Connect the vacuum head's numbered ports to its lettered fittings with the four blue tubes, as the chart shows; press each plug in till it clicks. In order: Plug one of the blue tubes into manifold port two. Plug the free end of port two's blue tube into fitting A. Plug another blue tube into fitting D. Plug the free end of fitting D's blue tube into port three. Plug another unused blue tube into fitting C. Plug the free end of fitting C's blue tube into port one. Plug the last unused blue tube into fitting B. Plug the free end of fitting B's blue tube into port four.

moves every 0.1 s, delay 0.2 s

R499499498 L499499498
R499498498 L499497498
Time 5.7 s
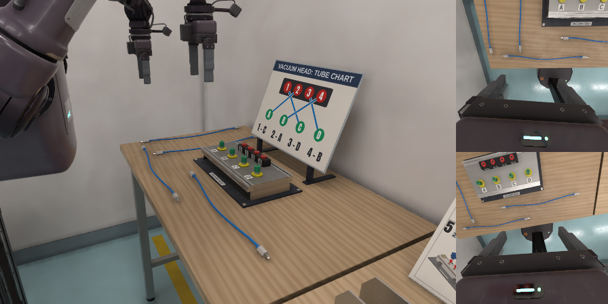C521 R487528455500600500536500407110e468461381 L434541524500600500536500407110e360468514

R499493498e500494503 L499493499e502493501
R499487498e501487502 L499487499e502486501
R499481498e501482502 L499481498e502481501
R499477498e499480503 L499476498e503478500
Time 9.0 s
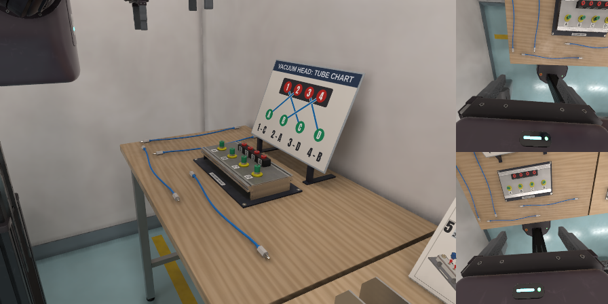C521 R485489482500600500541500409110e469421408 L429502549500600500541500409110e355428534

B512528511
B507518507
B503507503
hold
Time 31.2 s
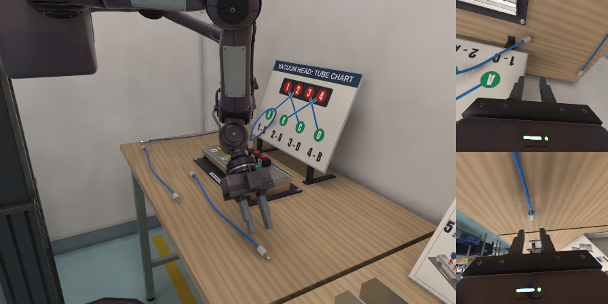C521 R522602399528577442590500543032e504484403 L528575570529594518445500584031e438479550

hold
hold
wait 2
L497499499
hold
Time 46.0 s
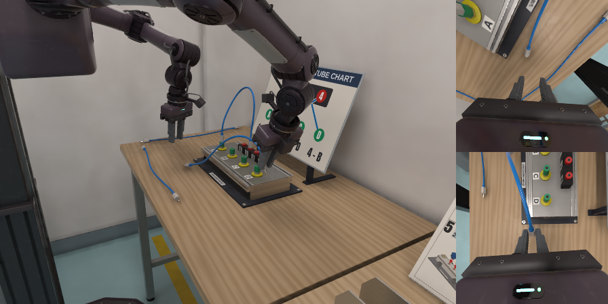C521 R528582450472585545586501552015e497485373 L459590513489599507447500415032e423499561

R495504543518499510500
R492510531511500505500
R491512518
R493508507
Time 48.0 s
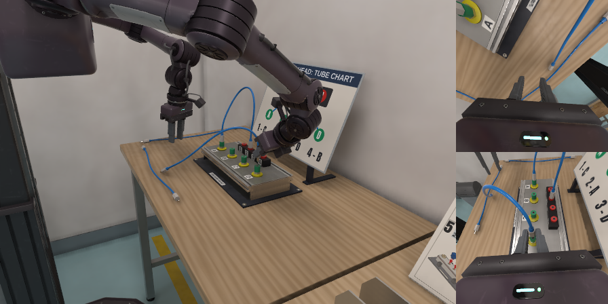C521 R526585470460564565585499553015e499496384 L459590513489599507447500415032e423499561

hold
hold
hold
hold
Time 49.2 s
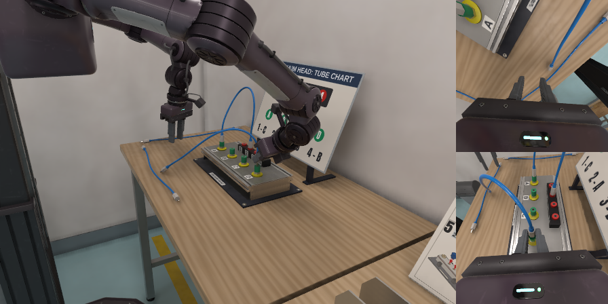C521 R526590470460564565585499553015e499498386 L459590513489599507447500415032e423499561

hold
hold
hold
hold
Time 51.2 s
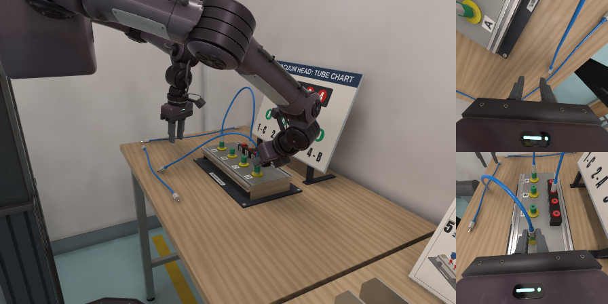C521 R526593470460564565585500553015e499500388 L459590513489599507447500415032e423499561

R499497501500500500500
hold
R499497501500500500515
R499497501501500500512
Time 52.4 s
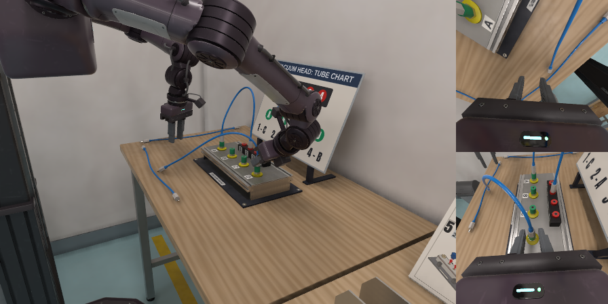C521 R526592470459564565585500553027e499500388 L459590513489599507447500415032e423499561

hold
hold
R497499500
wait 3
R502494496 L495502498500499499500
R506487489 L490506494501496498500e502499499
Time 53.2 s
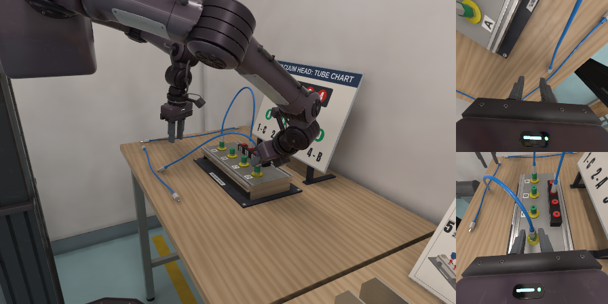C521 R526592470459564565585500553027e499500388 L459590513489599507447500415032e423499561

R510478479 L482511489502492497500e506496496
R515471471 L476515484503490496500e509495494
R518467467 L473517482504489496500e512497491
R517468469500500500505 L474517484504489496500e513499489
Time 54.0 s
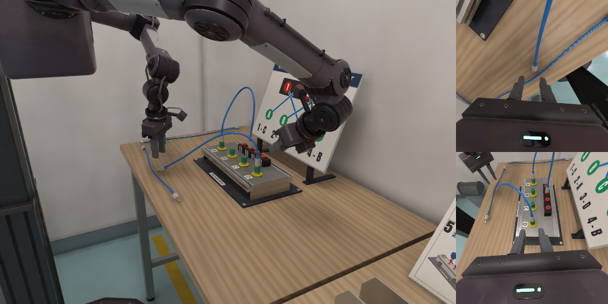C521 R537573452460564566585500553027e499487379 L445601502495599512468510406032e429499556

hold
hold
hold
hold
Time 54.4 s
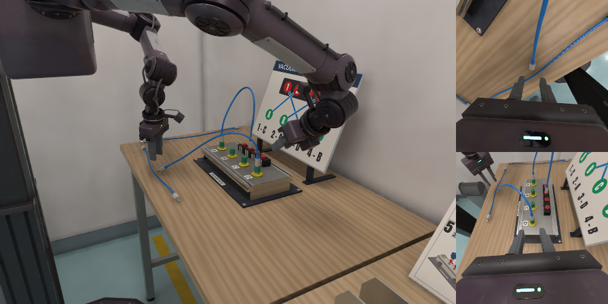C521 R538573451460564565585500553032e499487379 L444601502495599513469511405032e429499556

L502507501
L505515501501500500500
L506519501
L507520500
L506518500
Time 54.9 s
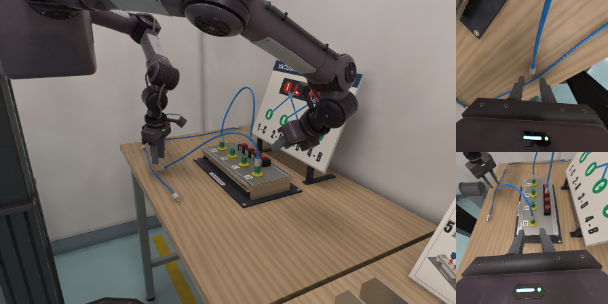C521 R538573451460564565585500553032e499487379 L446605502495599513469511406032e429501555

L504513500500499500500
L501506501
L499501500
hold
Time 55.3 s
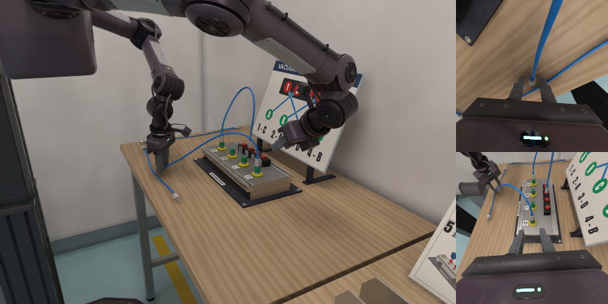C521 R538573451460564565585500553032e499487379 L448613502495599514470511405032e430506552

L499499500500500500468
hold
hold
hold
hold
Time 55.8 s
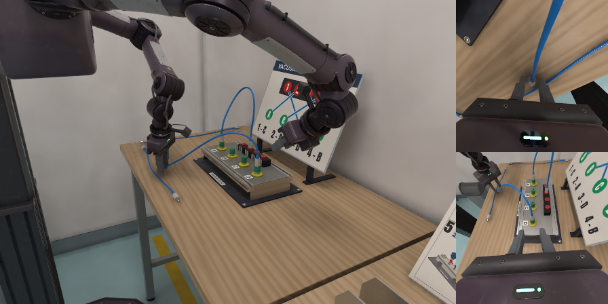C521 R538573451460564565585500553032e499487379 L448613502494599514470511405013e430506552

hold
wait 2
L499492500500500498500
L500483500499499495500
L507471500498496491500e496482513
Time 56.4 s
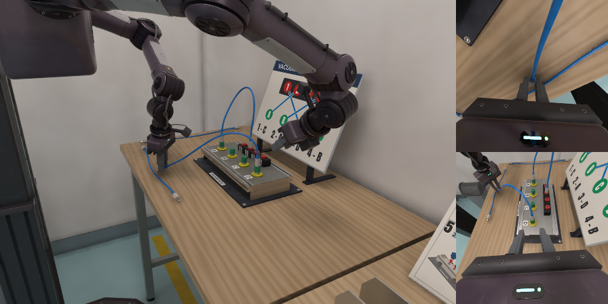C521 R538573451459564565585500553032e499487379 L448613502495599514470511405013e430506552

L518462500498494487500
L535465498497493484500
L549473496497492482500
L556477496497491481500e503490501
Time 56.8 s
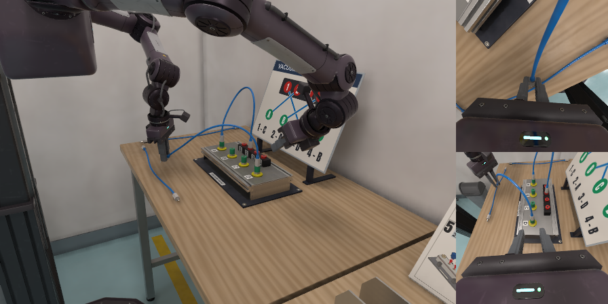C521 R538573451460564565585500553032e499487379 L455599502510599511478513403013e428497558

L558478497496491480500e502492500
L557480496496492480500e502496500
L557481497497492480500e505499495
L558482496497491479500e508500492
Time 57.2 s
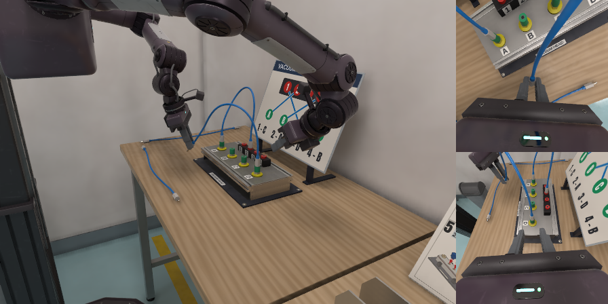C521 R538573451459564565585500553032e499487379 L477590500533594510494512401013e428494558

L558484496496491479500e509501489
L557487496496492480500e510502488
L555490497497493481500e513502484
L547498499498494485500e514504481
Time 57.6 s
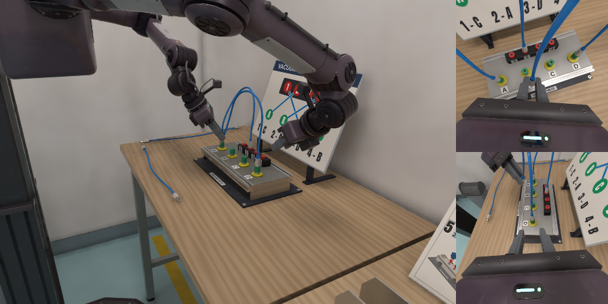C521 R538573451460564565585500553032e499487379 L507582499561578512512506401013e433494554

L536507501498496490500e512507481
L523512502e509506485
L512512502
L504507501
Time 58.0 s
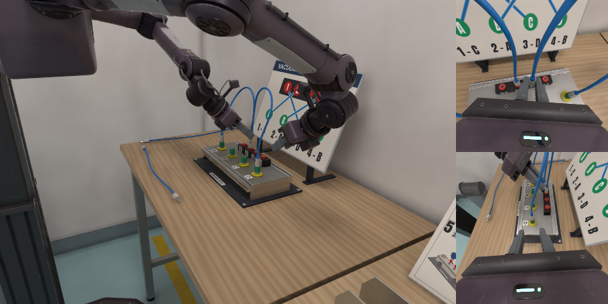C521 R538573451460564565585500553032e499487379 L526582499574565516521500402013e438496546

hold
hold
hold
hold
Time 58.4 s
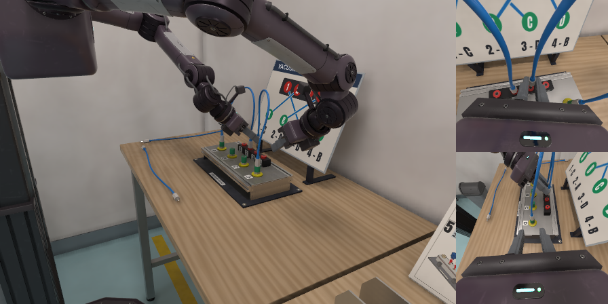C521 R538573451460564565585500553032e499487379 L529585499574565515521500402013e439497545

L498500501
L498500502
hold
L499499501500500499500
hold
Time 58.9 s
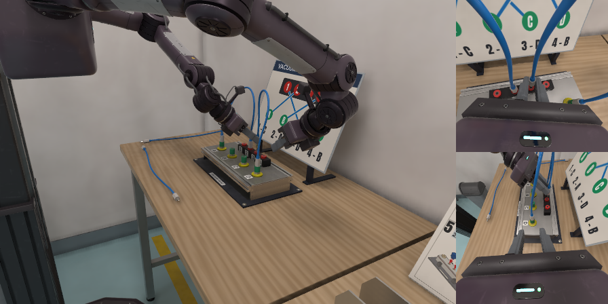C521 R538573451460564565585500553032e499487379 L529585500574565515521500402013e438497545

L498499500
L498501500
L499504500
L499506499
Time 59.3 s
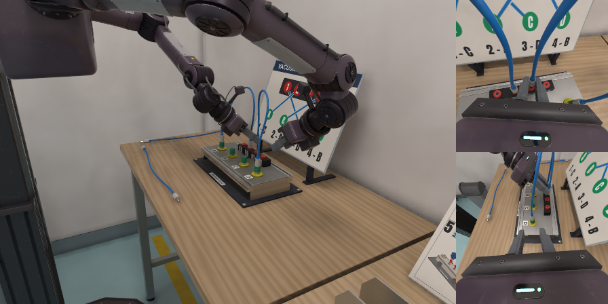C521 R538573451459564565585500553032e499487379 L529585500575565515520500402013e438497545

L498507499
L498507500
L498506500
L499504500
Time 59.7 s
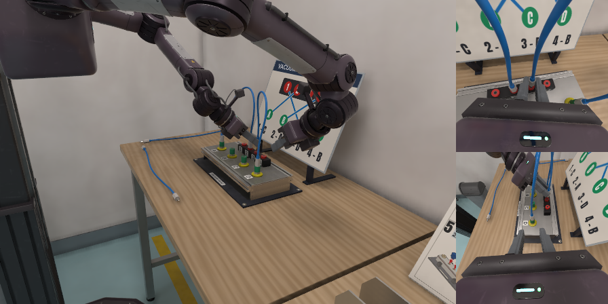C521 R538573451460564565585500553032e499487379 L529589499575565515521500402013e439499544

L499503500
hold
hold
L499504500
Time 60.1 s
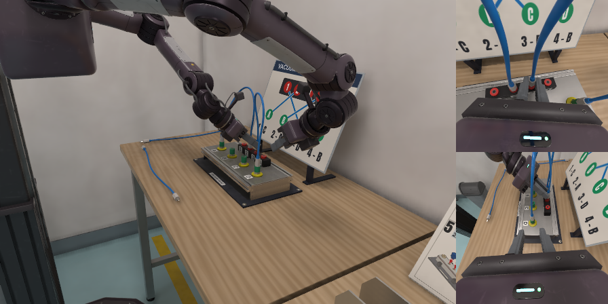C521 R538572451460564565585500553032e499487379 L529590499575564516521500402013e439500543

L498507500
L498508500
R499499500 L499510500
L499511500e503503493
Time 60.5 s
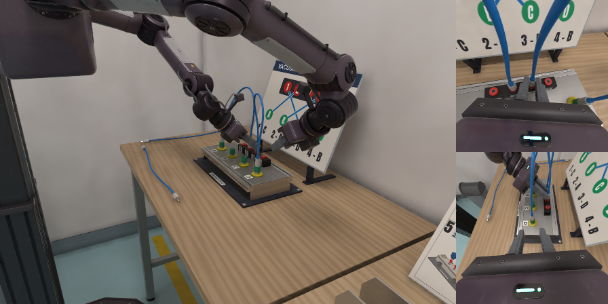C521 R538573451460564565585500553032e499487379 L529591499575564516521500402013e439501543

L499509500
L499508500
hold
L499504500
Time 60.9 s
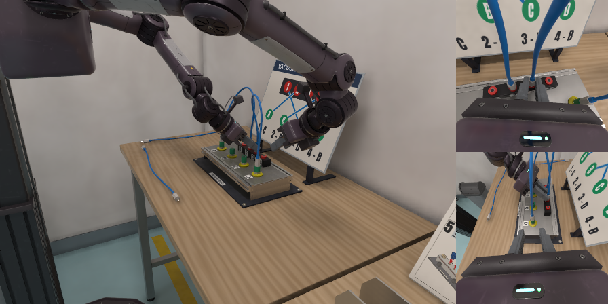C521 R537572451460564565585500553032e500487380 L529592499576563516521500402013e439501542

L499501500
L499499500
L499497500
hold
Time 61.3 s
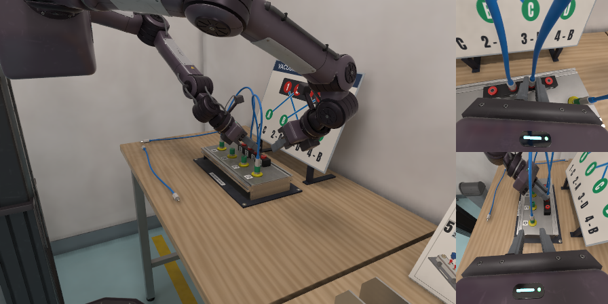C521 R538573451459564565585500553032e500487380 L529592499575564516521500402013e439501542

hold
L499497500500500500514
hold
hold
hold
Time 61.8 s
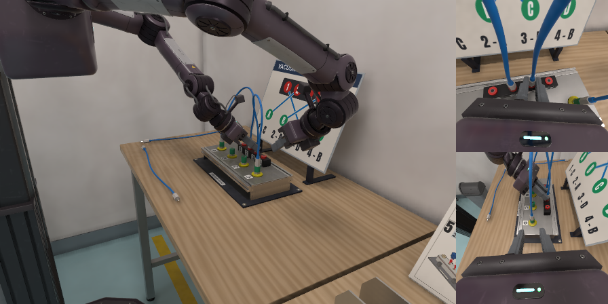C521 R538573451460564565585500553032e499487379 L529592499574565516521500402013e439501543

hold
hold
hold
hold
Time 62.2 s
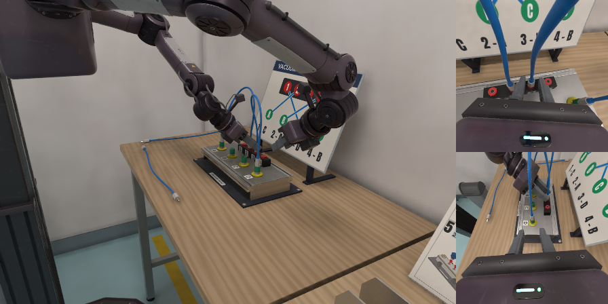C521 R538572451460564565585500553032e499487379 L529591499574565516521500402027e439500543

hold
L492494499499500501500
L483488498499499503500
L469483501497498506500e489495518
L457481506495497510500e483494526
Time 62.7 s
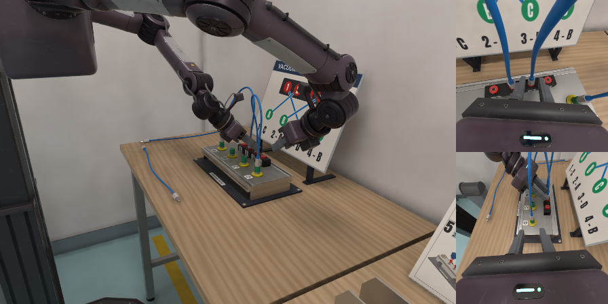C521 R538573451459564565585500553032e499487379 L527590499573566515521499402027e439500544

L452490520494496514500e476498530
L451503534493495517505e471500531
L451510540492495518500e469497530
L451512541492495518500e469494527
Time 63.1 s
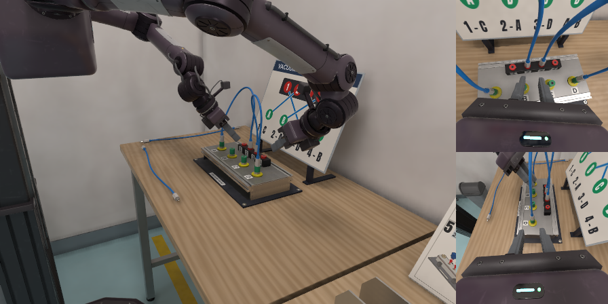C521 R538573451459564565585500553032e499487379 L509585504560579513526496403027e430498555

L452511541492495518500e470493523
L451511540492495518500e469494521
L451511540492495518500e470494518
L451510540492495518500e472492515
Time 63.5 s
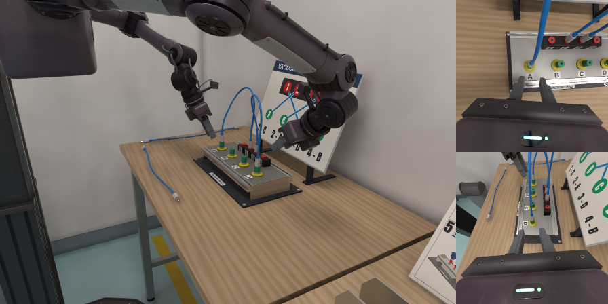C521 R538573451459564565585500553032e499487379 L488589522537593506535492407032e416495568

L451510541492495518500
L451510541492495518500
L451510540492495518500
L452508539492495518500
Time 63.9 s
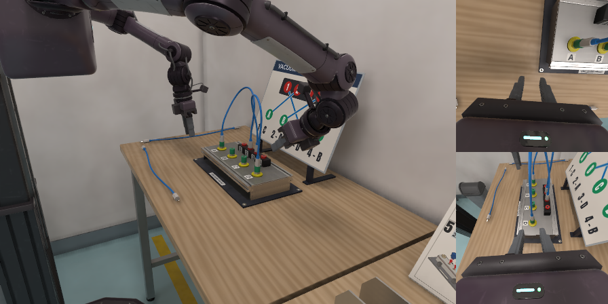C521 R538573451460564565585500553032e499487379 L463595542507600494545491411032e399492576

L452508539492495518500e494499502
L452508538492495518500e499499500
L452507539493495518500e505501499
L452507538493495518500e513500497
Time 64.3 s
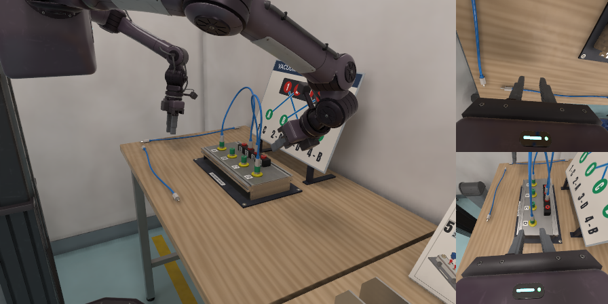C521 R538572451460564565585500553032e499487379 L445598557485597482553493415032e393491577

L455506536493496517500e519503494
L460505533493496515500e525507491
L470504524495497511500e525508491
L482501515498499507500e519507492
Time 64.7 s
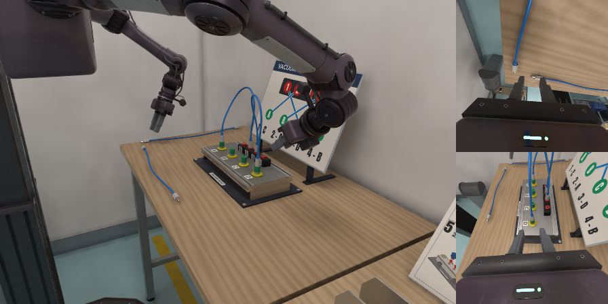C521 R538572451460564565585500553032e499487379 L425601573462587469560498420032e396491577

L491500507e512505494
L496499501500500501500
hold
hold
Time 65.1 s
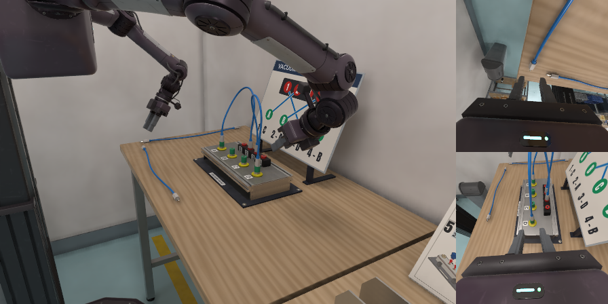C521 R538572451460564565585500553032e499487379 L418602579455582465562500422032e403494574

L499500499
hold
L499500498
hold
hold
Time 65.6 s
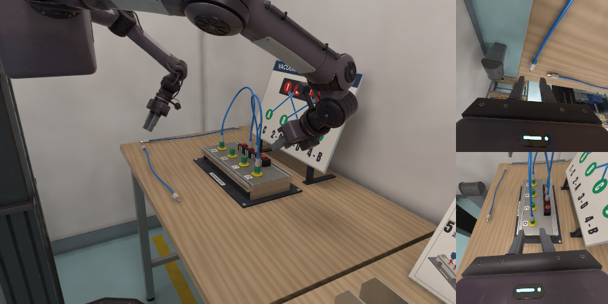C521 R538573451460564565585500553032e499487379 L418602579455582465562500421032e403494574

hold
L498505499500505500500
L497512498500511500500
L496518497500513500500
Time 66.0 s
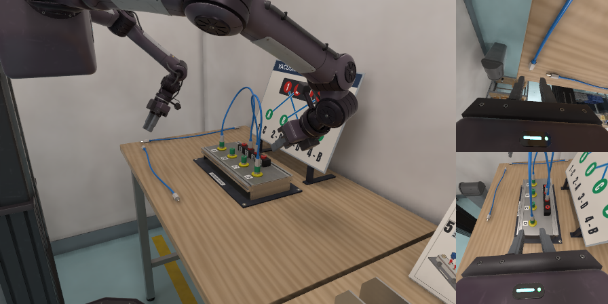C521 R538572451460564565585500553032e499487379 L418602579455582465561500421032e403494574

L496522497500513500500
L495520498500508500500
L496515498
L497507499
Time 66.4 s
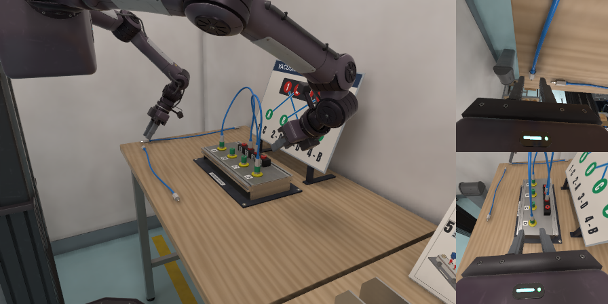C521 R538573451460564565585500553032e499487379 L416611578449582474545500411032e408498571

L498501499
hold
L499499499501500500468
hold
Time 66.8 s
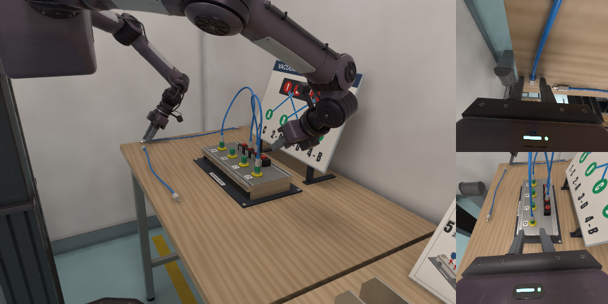C521 R538572451460564565585500553032e499487379 L416614578449582474545500411032e409501569

hold
hold
hold
hold
